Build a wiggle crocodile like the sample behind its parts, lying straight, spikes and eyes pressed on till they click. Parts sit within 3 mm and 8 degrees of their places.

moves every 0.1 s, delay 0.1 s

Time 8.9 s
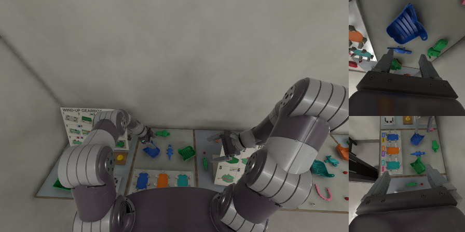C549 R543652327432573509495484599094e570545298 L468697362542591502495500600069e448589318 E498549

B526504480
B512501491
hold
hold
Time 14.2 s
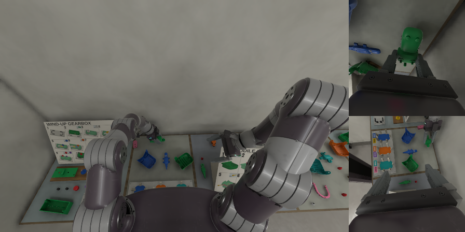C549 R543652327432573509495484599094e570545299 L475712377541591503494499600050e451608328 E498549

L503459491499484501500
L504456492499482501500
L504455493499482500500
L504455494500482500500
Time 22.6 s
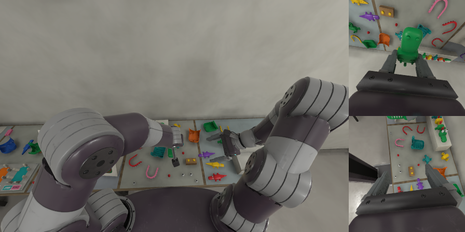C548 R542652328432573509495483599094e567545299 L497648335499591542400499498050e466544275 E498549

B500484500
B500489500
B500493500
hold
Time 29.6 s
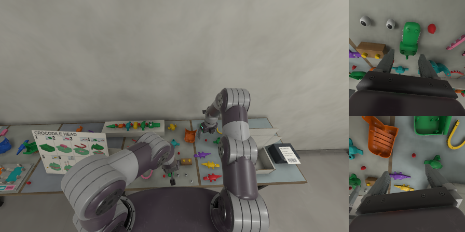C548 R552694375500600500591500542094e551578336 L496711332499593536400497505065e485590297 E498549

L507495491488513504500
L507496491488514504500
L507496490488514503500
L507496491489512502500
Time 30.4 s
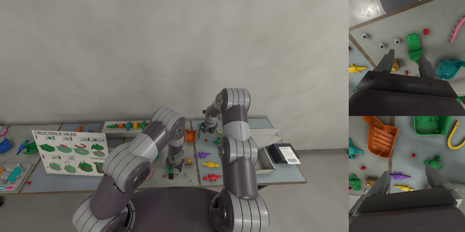C549 R552694375500600500591500542094e551578336 L502708325498600504410496543065e497581315 E498549

L509498494498514498500
L508498496501512498500
L507499496503511497500
L508499495505513496500
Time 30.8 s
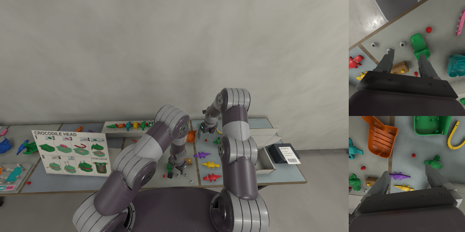C549 R552694375500600500591500542094e551578336 L505708323500600500419500558065e499581315 E498549

L508499493506516496500
L508499492506517496500
L509499492506517496500
L509500492506517497500
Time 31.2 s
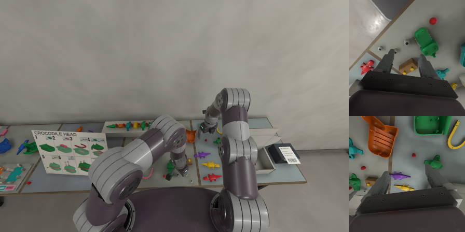C549 R552694375500600500591500542094e551578336 L510708321507599508435499576065e494582304 E498549

L509500492506517497500
L509499492506516496500
L509499492506516496500
L510500491504517497500
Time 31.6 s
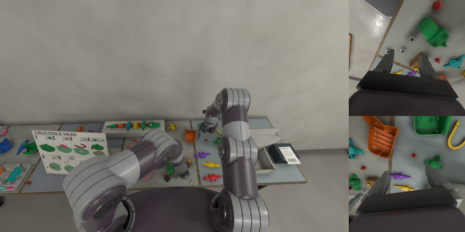C549 R552694375500600500591500542094e551578336 L514707318515598514456494590065e489585294 E498549

L510500490501518498500
L510501490498518498500e498505500
L510502490497518497500e500504504
Re500501501 L510502491496518497500e501505505
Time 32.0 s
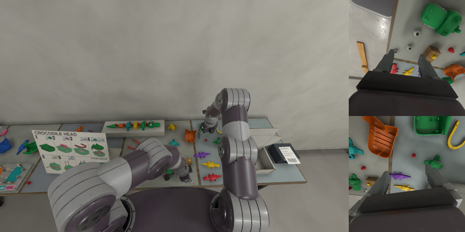C548 R552694375500600500591500542094e551578336 L519708315522597512481493598065e486588289 E498549

L509502490496518497500e502504507
L509502490497517496500e504504508
L509502490497516496500
L507501492498513497500
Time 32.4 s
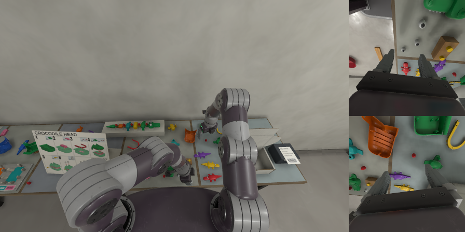C549 R552695375500600500591500542094e551578336 L524709311529596500507498600065e487590292 E498549

L504500495499508498500
L502499497499504499500
hold
hold
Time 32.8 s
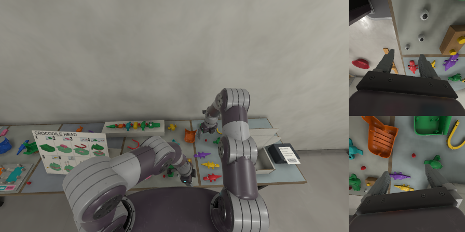C549 R552695375500600500591500542094e551578336 L526710309531595493521500598065e488591293 E498549

hold
hold
L500504499500500499466
L502510498
L504517498
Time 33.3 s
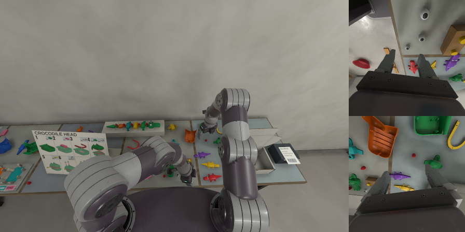C549 R552695375500600500591500542094e551578336 L527711309532594493521500598045e488592293 E498549

L506521498
L505518498501500500500
L503512498
hold
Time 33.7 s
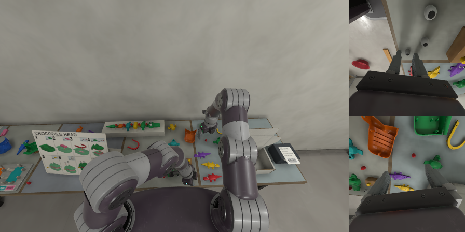C549 R552695375500600500591500542094e551578336 L529719308532595493521500598031e490600294 E498549

L499501499
hold
hold
L500499499
hold
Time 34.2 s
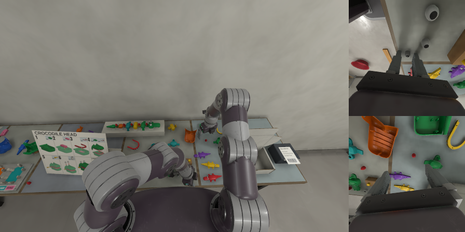C549 R552695375500600500591500542094e551578336 L529720308532595493521500598031e490602294 E498549

hold
hold
L498498499
L497498500
L497499500
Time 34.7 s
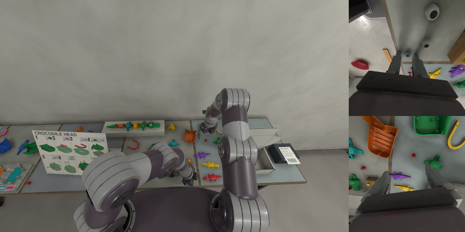C549 R552695375500600500591500542094e551578336 L529720308532595493521500598031e490601294 E498549

L497501499
hold
L499501499
hold
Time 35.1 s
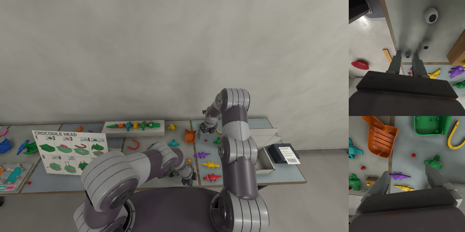C549 R552695375500600500591500542094e551578336 L528720308532595493521500598031e490602294 E498549

hold
hold
L501500499
L502500499
L502502499
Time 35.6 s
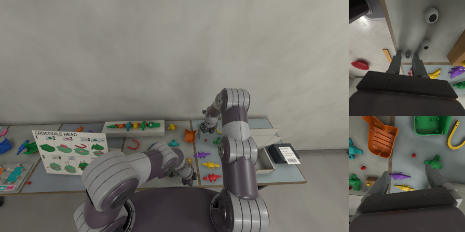C549 R552695375500600500591500542094e551578336 L529721308532595493521500598031e490602294 E498549

L502503499
L502504499
L502505499
hold
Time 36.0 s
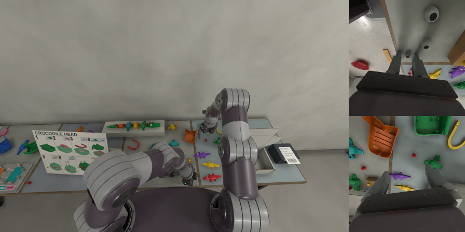C548 R552695375500600500591500542094e551579337 L529721309531595493521500598031e491602294 E498549

hold
hold
L501503499
L501502499
L500501499
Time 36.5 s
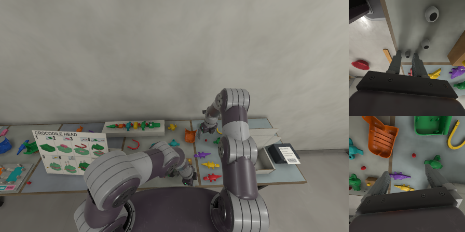C548 R552695375500600500591500542094e551579337 L529721309531595493521500598031e491602295 E498549

L500500500
hold
L500501499
hold
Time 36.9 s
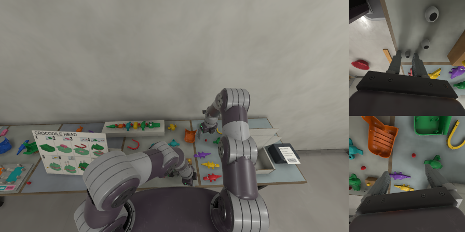C549 R552695375500600500591500542094e551578336 L529721308532595493521500598031e491602294 E498549

hold
hold
L500501499500500500469
hold
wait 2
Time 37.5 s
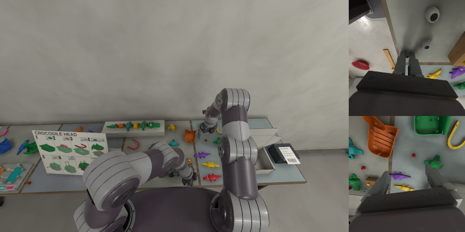C548 R552695375500600500591500542094e551578337 L529721308531595493521500598013e491602294 E498549

L499498500
L499491501
L494481503500498499500
L486472507500495500500
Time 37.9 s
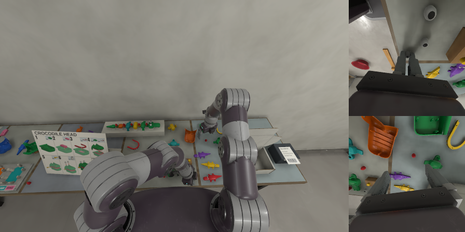C549 R552695375500600500591500542094e551578336 L529719309532595493521500598013e490600294 E498549

L476470514500492500500
L466476522500488500500
L458485527500486501500
L454493530500486501500
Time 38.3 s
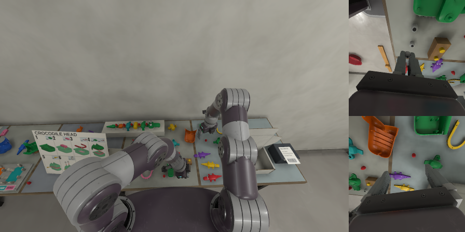C548 R552695375500600500591500542094e551578336 L517707317533594498507500600013e483589295 E498549

L454500530500486501500
L456504528500486501500e477502519
L463505523501488501500e481504517
L473505516501492501500
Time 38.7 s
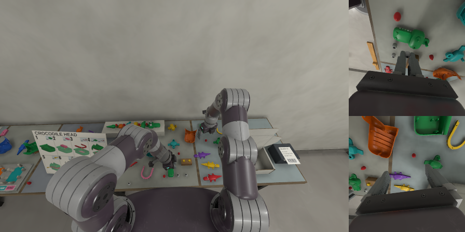C549 R552695375500600500591500542094e551579336 L499708329533594504487500599013e471588302 E498549

L484504509500495501500
hold
hold
hold
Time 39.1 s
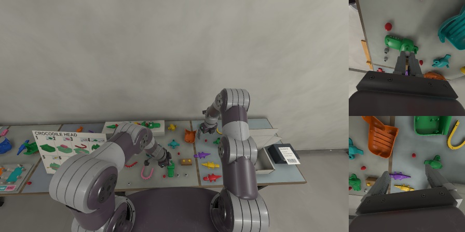C549 R552695375500600500591500542094e551579336 L493709332532595506481500598013e467589305 E498549

hold
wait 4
L500502499
L500504498
L499506498
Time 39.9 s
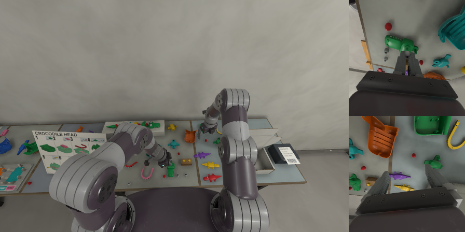C549 R552695375500600500591500542094e551579336 L493709332532595506481500598013e467590306 E498549

L499506498
L500505499
L501503500
L501502499
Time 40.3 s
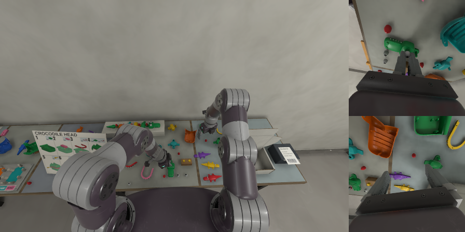C549 R552695375500600500591500542094e551579336 L493712332532595506481500598013e468592306 E498549

L500502499
L500503499
L499503499
L499502499
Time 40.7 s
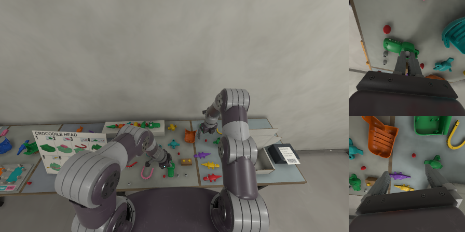C549 R552695375500600500591500542094e551579336 L494713332532595506481500598013e468594306 E498549

hold
hold
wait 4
L500503499
L500506498
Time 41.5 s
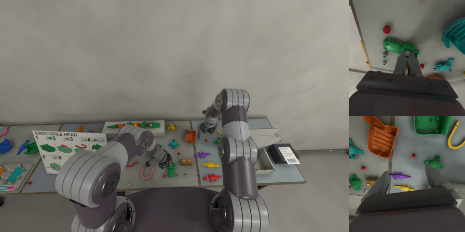C548 R552695375500600500591500542094e551579337 L494714332532595506481500598013e468594306 E498549

L500508498
L500510498500500500500
L500511498
L500511498
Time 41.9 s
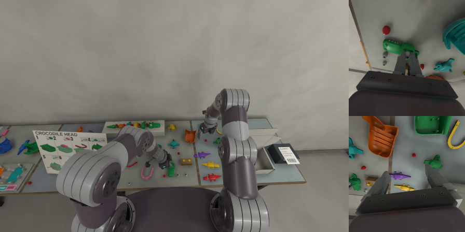C548 R552695376500600500591500542094e551579337 L494715333532594507481500598013e468595307 E498549

L500512498
hold
L500500500500500500500
hold
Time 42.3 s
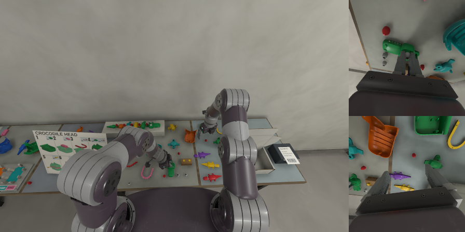C548 R552695375500600500591500542094e551579337 L494715333532594506481500598013e468595307 E498549

L500500500
hold
hold
hold
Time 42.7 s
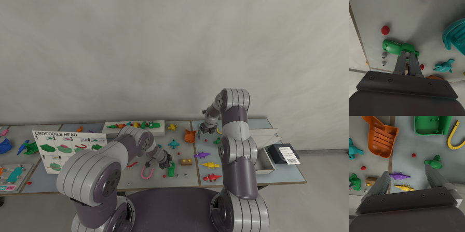C549 R552695375500600500591500542094e551579336 L494715333532594507481500598013e468595306 E498549

hold
L500499499
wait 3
L499499499500500500518
hold
hold
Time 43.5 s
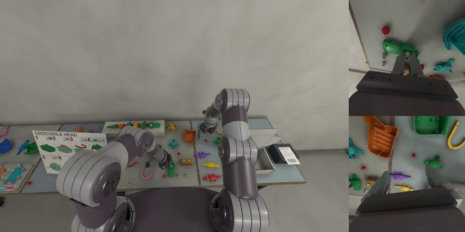C549 R552695375500600500591500542094e551579336 L494715332532594507481500598031e468595306 E498549

hold
L499496499
L499489499
L493482496
L483478492500498500500
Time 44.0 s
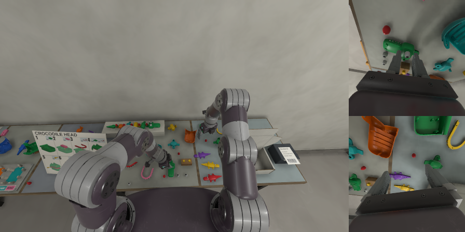C549 R552695375500600500591500542094e551579336 L494714332532594507481500598031e467593305 E498549

Re500500500 L471479486500497500500e482477494
Re500502501 L460485480500496500500e476480496
Re500500500 L452491477499496500500e470485496
Re500502501 L449496476499496501500e467490497
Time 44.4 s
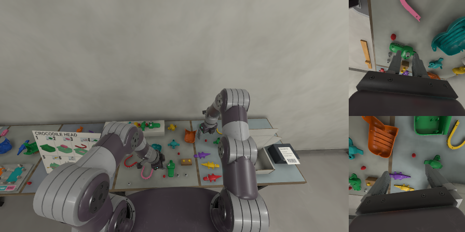C549 R552695375500600500591500542094e551579336 L485705328532594508478499597031e460584302 E498549

Re500500500 L448499475499495501500e464493499
R500500499e501501500 L448500475499495501500e461495498
L449502475500495501500e459499494
L449505475500495502500e459503489
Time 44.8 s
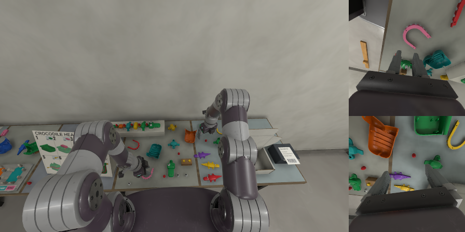C549 R552695375500600500591500542094e551579337 L461703317532594510470500595031e444580300 E498549

L451509476499496502500e458508489
L454514477499496501500e458513490
Re500501500 L461514481499496501500e465513489
L473511486
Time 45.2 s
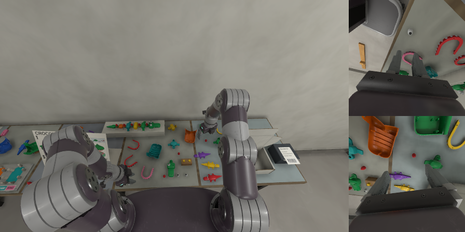C548 R552695375500600500591500542094e551579337 L440707308531594512464500593031e425583295 E498549

L484506492499499502500
hold
L499500498500499501500
hold
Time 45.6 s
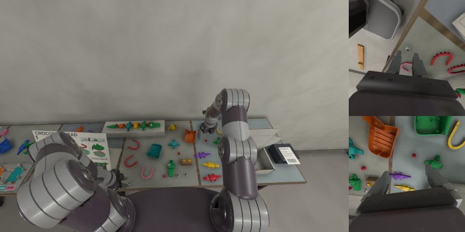C548 R552695375500600500591500542094e551579337 L432710304529595512462500592031e419586293 E498549

L500499499500500500500
hold
hold
hold
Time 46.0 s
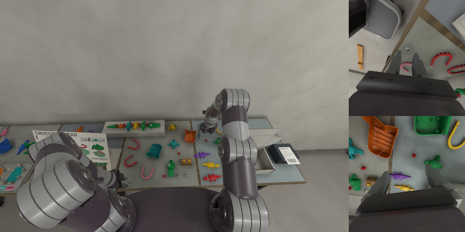C548 R552695375500600500591500542094e551579337 L432710304529595512461500592031e419586292 E498549

hold
hold
L501500499
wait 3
L504504502
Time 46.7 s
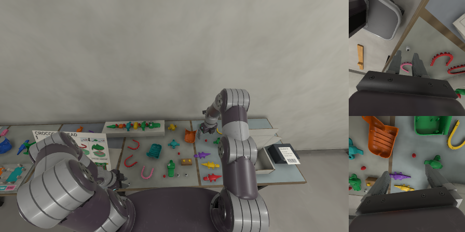C549 R552695375500600500591500542094e551579337 L432710304529595512461500592031e419586292 E498549

L507510504
L509516504
Re500501501 L509520504e504520508
L506517502e500518509
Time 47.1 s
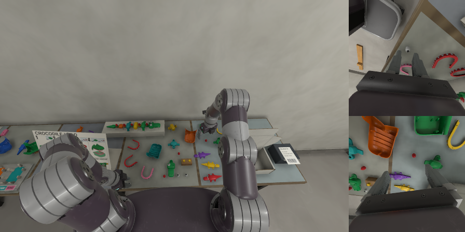C549 R552695375500600500591500542094e551579337 L435716306529595512461500592031e421590294 E498549

L502512501
L500508499
L500505499
L500503499
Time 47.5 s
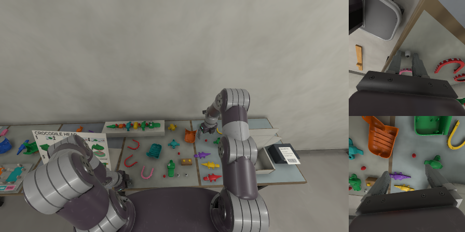C549 R552695375500600500591500542094e551579336 L436721306529595512461500592031e421596297 E498549

hold
hold
hold
hold
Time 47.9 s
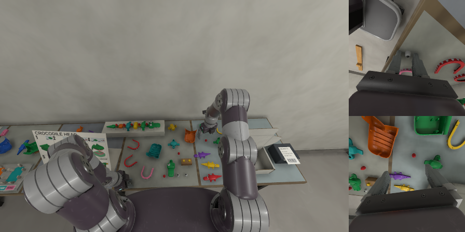C548 R552695375500600500591500542094e551579337 L436721306529595512461500592031e420596297 E498549

L501503500501500500469
hold
hold
hold
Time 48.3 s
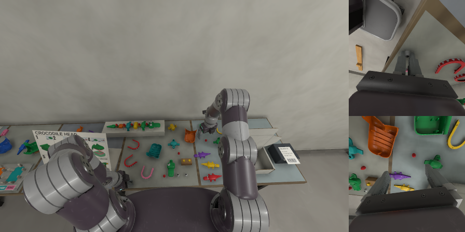C548 R552695376500600500591500542094e551579337 L436721307529595512461500592013e420596297 E498549

L499502501
L500496501
L500487501
L502473499500500500500
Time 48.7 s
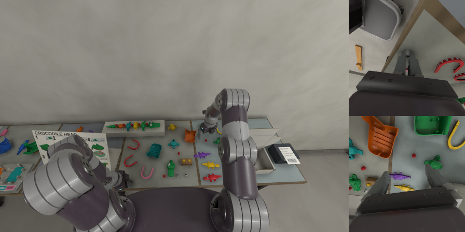C549 R552695375500600500591500542094e551579336 L437719306529595512461500592013e421596296 E498549

L505463500
L517466505500502499500
L529476510500503499500
L541488515500504499500
